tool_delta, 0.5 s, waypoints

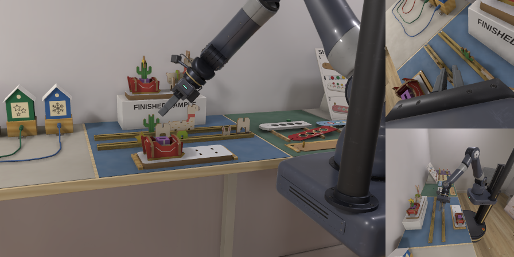R -80 273 1112, -66 75 1, 12 9 99, 16. Base. Camera 371, 1 28 96, 100 -3 0

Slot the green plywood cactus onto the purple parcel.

R515566521524489453500 B500500500
